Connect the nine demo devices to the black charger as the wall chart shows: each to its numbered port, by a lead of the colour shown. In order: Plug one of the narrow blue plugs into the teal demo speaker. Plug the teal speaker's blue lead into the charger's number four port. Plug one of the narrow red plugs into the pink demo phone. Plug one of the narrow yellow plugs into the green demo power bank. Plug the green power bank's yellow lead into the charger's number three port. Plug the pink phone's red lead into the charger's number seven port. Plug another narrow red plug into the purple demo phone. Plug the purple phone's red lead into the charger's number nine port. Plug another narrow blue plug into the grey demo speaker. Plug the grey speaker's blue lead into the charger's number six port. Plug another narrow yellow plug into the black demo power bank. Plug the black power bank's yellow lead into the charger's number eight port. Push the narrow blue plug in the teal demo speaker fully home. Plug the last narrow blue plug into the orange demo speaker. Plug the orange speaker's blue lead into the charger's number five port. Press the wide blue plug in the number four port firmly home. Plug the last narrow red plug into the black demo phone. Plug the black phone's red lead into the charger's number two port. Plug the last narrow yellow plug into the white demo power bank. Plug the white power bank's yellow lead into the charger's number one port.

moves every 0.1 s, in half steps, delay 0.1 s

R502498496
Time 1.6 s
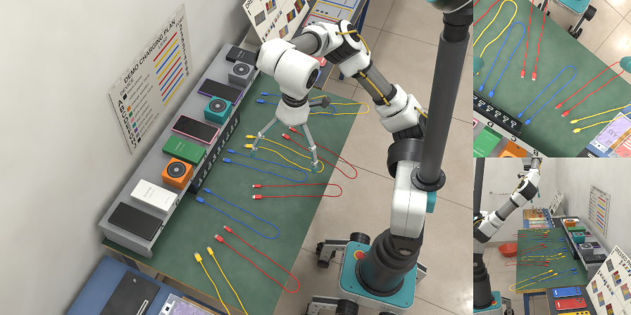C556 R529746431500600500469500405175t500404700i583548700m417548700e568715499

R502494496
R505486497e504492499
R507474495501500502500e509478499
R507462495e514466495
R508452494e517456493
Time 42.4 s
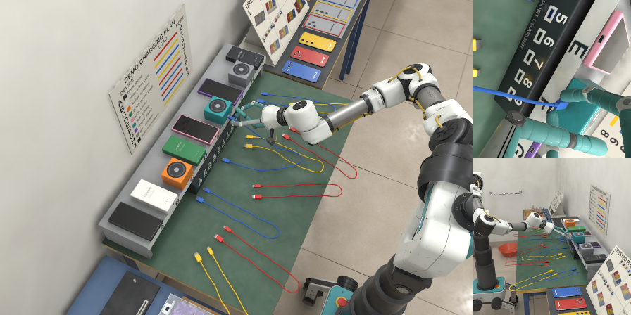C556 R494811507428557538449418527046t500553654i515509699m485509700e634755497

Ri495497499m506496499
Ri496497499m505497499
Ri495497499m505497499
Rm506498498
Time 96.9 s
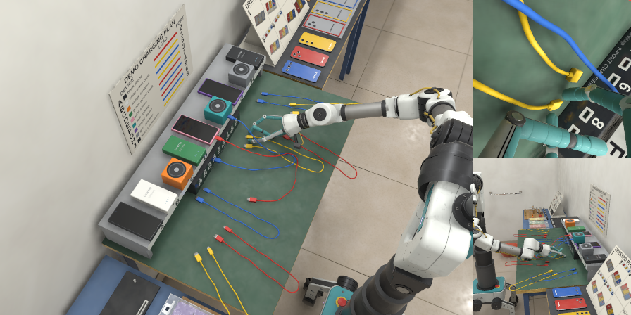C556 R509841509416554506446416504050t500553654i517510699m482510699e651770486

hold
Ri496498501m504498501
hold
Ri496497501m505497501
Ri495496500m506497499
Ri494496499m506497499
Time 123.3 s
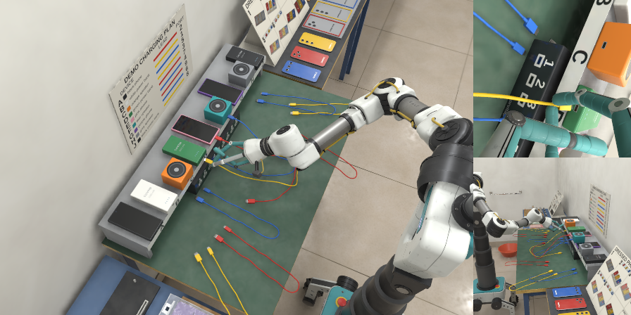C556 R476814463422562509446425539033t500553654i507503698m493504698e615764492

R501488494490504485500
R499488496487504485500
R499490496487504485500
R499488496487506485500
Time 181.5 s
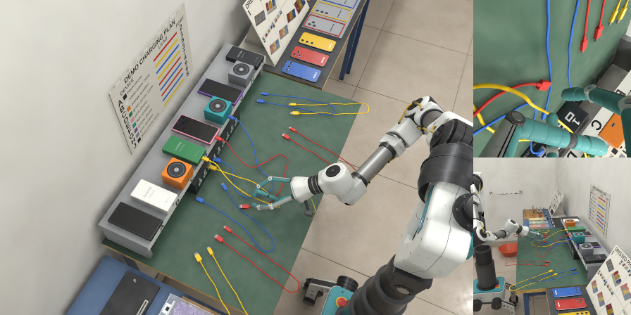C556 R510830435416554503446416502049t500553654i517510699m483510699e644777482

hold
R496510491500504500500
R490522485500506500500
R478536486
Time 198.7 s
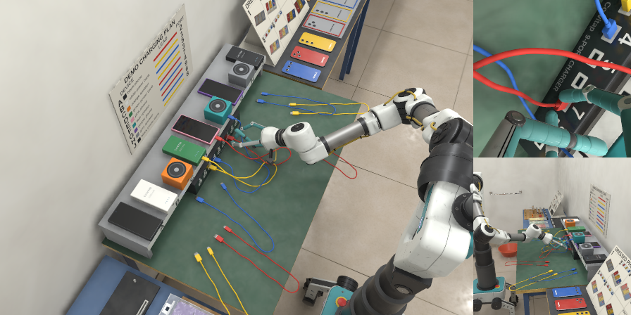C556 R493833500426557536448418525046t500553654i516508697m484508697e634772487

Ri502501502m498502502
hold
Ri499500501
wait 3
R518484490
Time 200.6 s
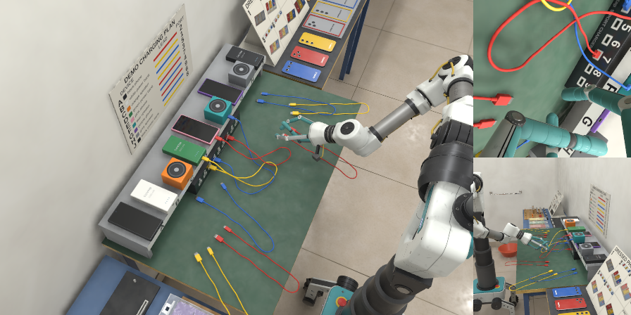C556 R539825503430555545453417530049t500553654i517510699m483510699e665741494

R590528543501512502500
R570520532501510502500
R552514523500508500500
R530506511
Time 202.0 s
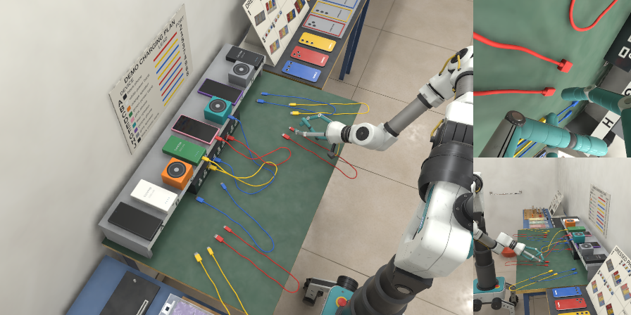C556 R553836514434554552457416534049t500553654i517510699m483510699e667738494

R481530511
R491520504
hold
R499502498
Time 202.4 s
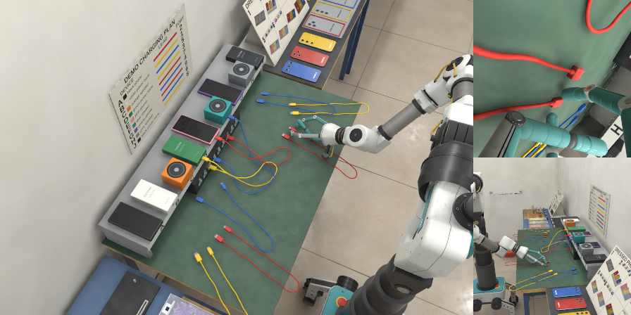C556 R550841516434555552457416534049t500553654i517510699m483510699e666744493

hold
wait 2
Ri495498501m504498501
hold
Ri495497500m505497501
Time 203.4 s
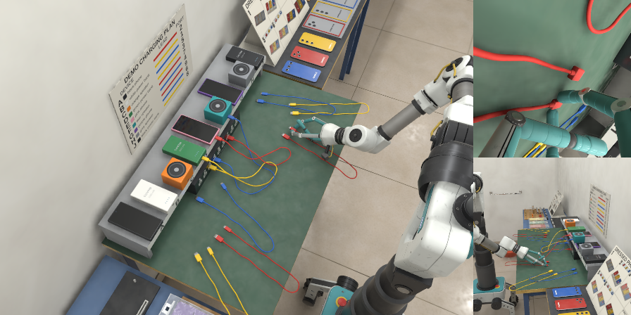C556 R550840516434554552457416534041t500553654i511507701m488507701e666744493

Ri492492497m509494497
Ri491492496m509494496
Ri491493496m510494496
hold
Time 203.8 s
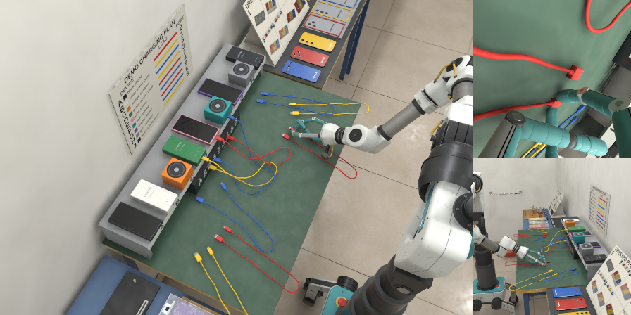C556 R550840516434554552458416534039t500553654i511505701m490505700e666744493

Rm510495496
Rm511496496
hold
R502496496i494496498m504499499
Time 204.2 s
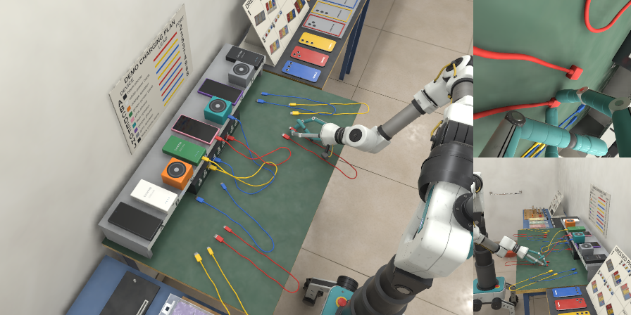C556 R550840516434554552458416534039t500553654i511505701m490505700e666744493

R501482497500500500500
R495474489
R480472475501496502500i494499499m505500499
R470480460i495501499
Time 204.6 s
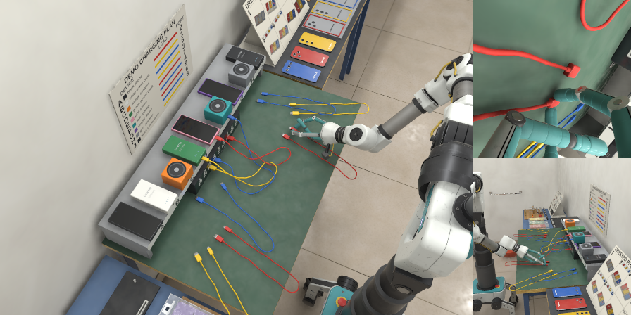C556 R550838515434554552458416534038t500553654i511502700m489505700e666742494

R464490454500494500500i495502499m505499498
R469498458500494500500
R481510472
R490512485
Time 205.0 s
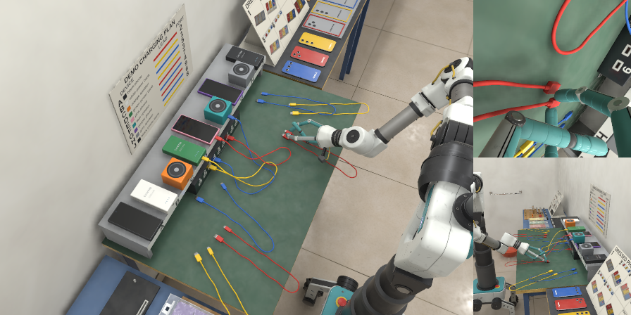C556 R544837509432554550457416532039t500553654i511504701m489505700e665748492

hold
hold
hold
Ri503502500m497502500
Ri502501499m498501499
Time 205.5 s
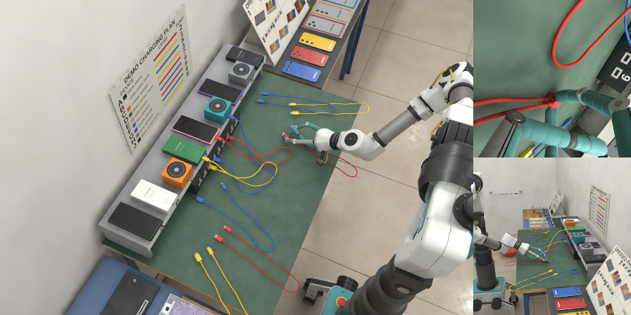C556 R543838508432554549457416532040t500553654i511505701m488506700e664749492

R501498497i502501499m498501499
Ri503502500m497502500
hold
Ri502502500m499502500
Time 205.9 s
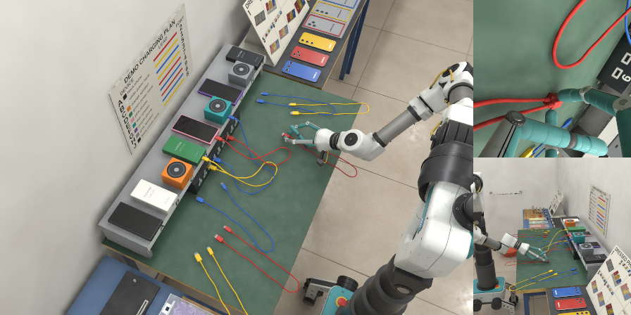C556 R543838508432554549457416532046t500553654i515508700m485508700e664749492

Rm500501500
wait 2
R503496498501498497500
R503496498499496496500
R503496498497496495500
R503496498497496495500
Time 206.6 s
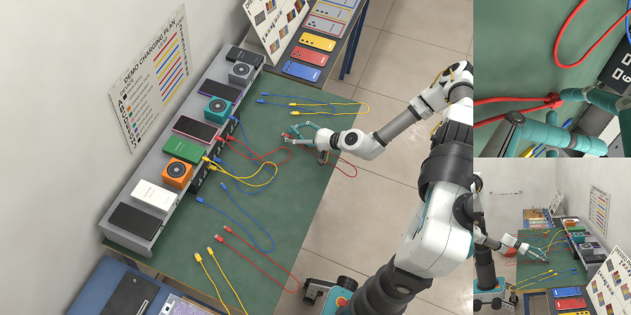C556 R543838508432555548455417532046t500553654i515509700m485508700e664748492

R506496498497496495500
R505496497495494493500
R505496497495494493500
R505496497497494495500
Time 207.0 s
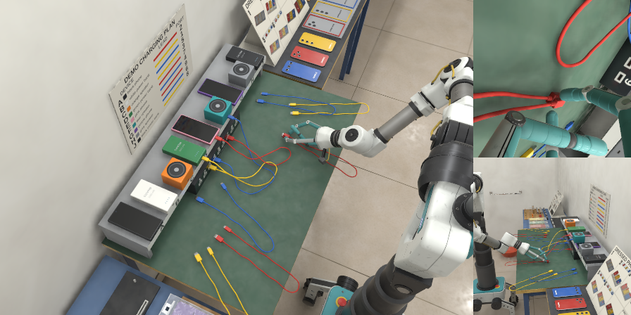C556 R544838508432559545451419532046t500553654i515509700m485508700e665744493

R507498495499496496500
R508502494498498497500
hold
hold
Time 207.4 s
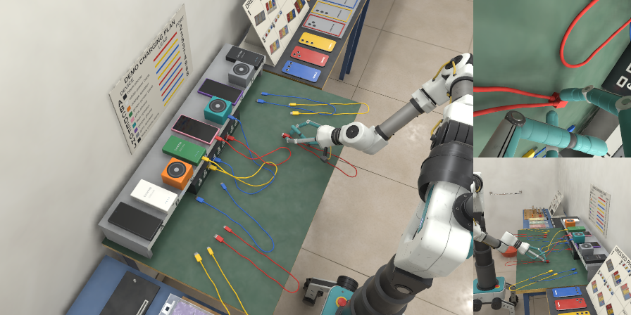C556 R545839507433561542448421533046t500553654i515509700m485508700e665742494

hold
hold
Ri493496498m507496498
hold
Ri493497498m506497498
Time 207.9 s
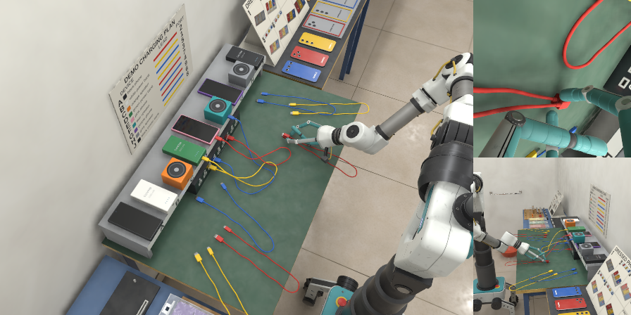C556 R546839507433561542448421533041t500553654i512507699m489506699e665742494

Ri494497498m505497499
Ri494497498m505498499
hold
hold
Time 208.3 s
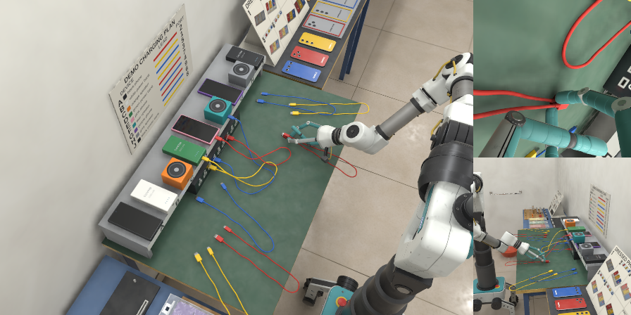C556 R546839507433561542448421533037t500553654i510505698m491504698e665742494

hold
hold
hold
R505480494
R509460492
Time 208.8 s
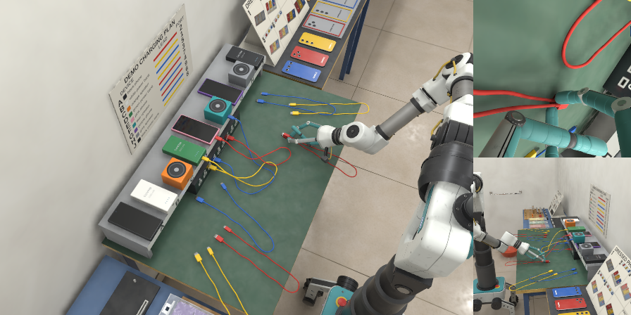C556 R546839507433561542448421533037t500553654i510505698m491505698e665742494

R493440500502496499500
R469434511502494499500i496500499
R435434532500492500500
R409438548500492500500
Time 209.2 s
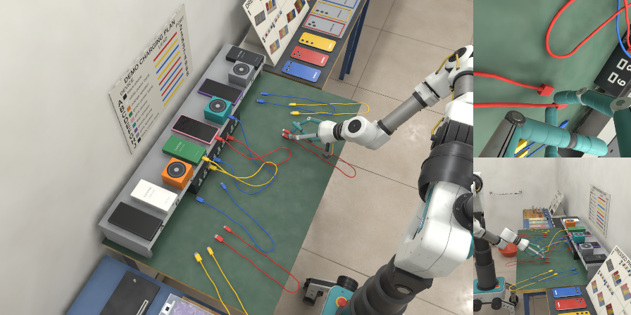C556 R543830508433562541447421531036t500553654i509504698m491504698e664735496

R393438556500490500500
R388440560500490500500
R390444558501490502500e448532509
R395450555501492502500
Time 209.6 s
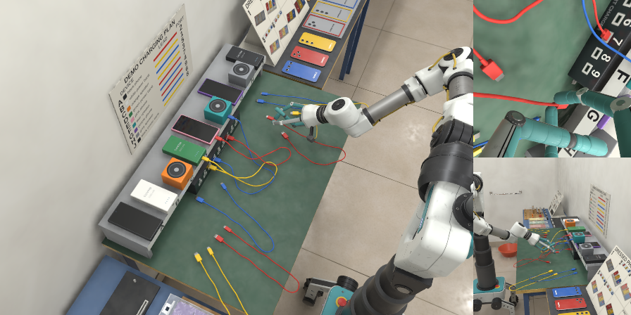C556 R525820518431562537445421529036t500553654i509504698m491504698e658741497

R410466545501494502500
R429482531500496500500
R458494517
hold
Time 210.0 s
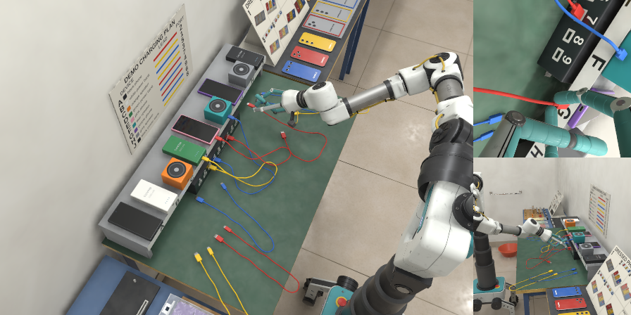C556 R510815526429562534445421527036t500553654i509504698m491504698e649746498

hold
hold
R501498497
hold
R499494498501500497500
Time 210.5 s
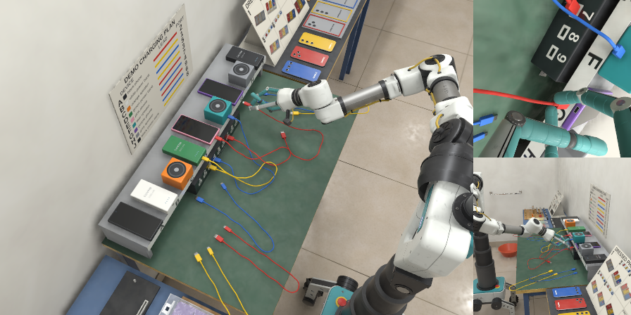C556 R509815527429562534444421527036t500553654i509504698m491504698e648747498

R497490499501500494500
R496488501501500494500
R496488501502500492500
R497488499502500492500
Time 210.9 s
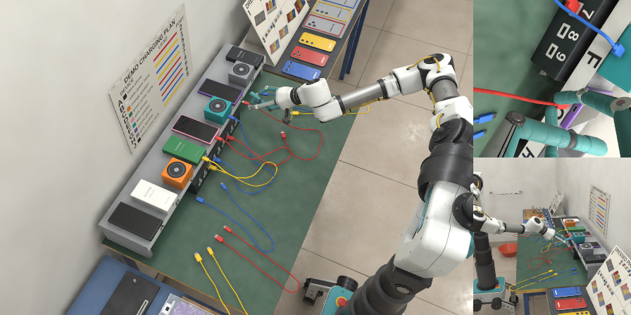C556 R508815527431564534442423526036t500553654i509504698m491504698e646746499

R496486501502500492500
R497488499500500493500
R496488501500500493500
R496488501500500493500
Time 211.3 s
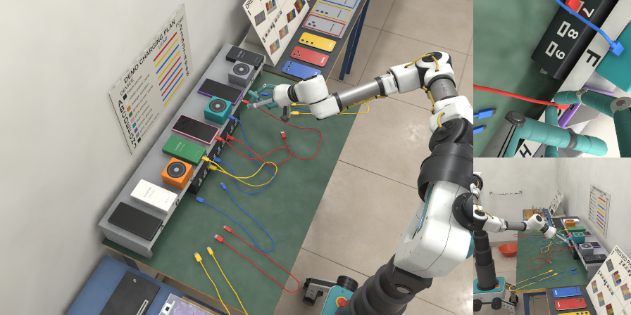C556 R508813528434567534438426526036t500553654i509504698m491504698e645745499

R496488501502500492500
R495490503
R495494503
R495498503
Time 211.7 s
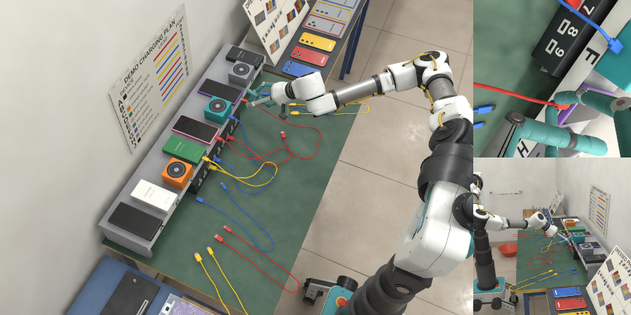C556 R507812529436569535436428526036t500553654i509504698m491504698e642745500

R493498505
R492496503
R491496501
R493494500
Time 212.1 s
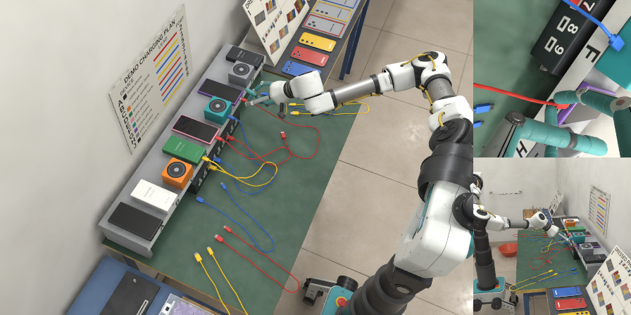C556 R506812529436569535436428526035t500553654i509503698m491503698e641745500

hold
hold
hold
R499498498
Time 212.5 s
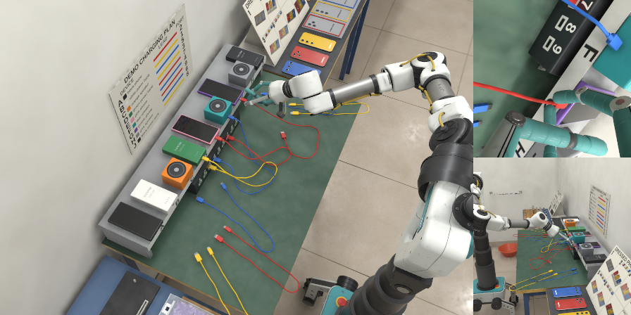C556 R505812530436569534436428526035t500553654i509502698m492502698e641746500

hold
hold
R497496499
R496496501
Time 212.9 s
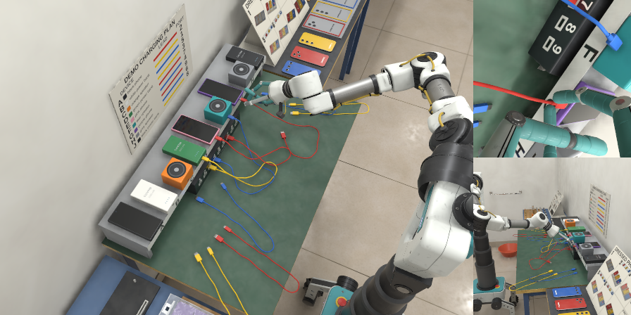C556 R505812530436569534436428525035t500553654i509502698m492502698e641746500

R494494502
R492496503m503503500
R492496503500500500500i496503500
Ri497504500
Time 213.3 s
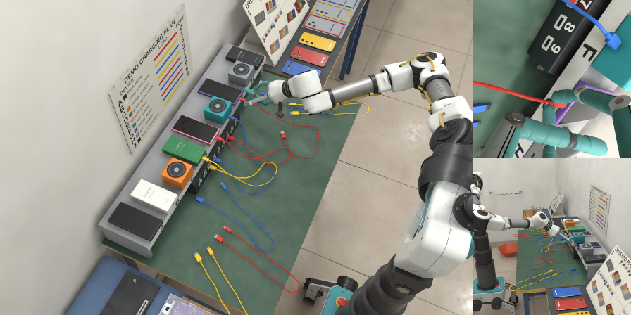C556 R504812530437569534435428526035t500553654i509500697m491500697e640746500

hold
hold
hold
R493494500
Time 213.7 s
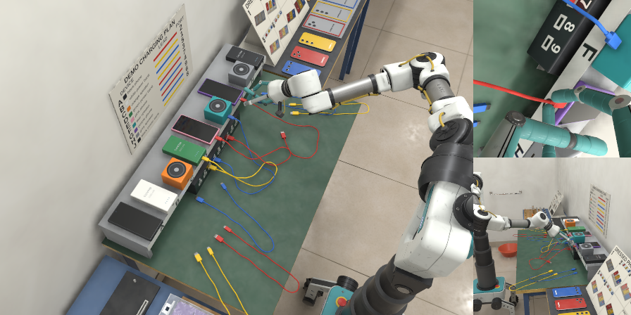C556 R504812530437569534435428526035t500553654i509500697m492500697e640746500

R488492501
R487490502
R486490505
R485492506
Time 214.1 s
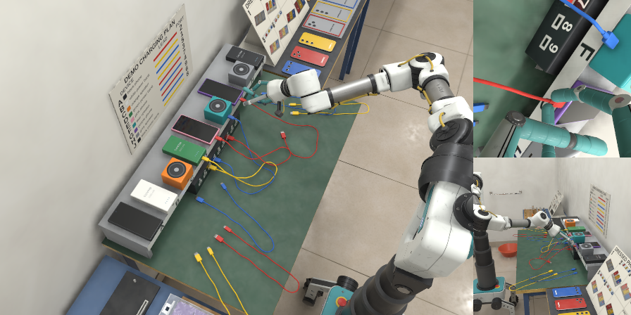C556 R503811530437569534435428526035t500553654i510499697m493498697e639746500

R483494507
hold
Ri496508501m503501499
Rm503499499
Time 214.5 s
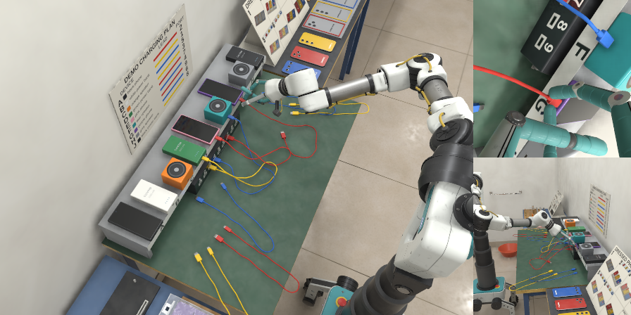C556 R502811530437570534435428526037t500553654i512495696m492501698e638747500

Ri496511502m503498499
Ri496511502m502498499
hold
hold
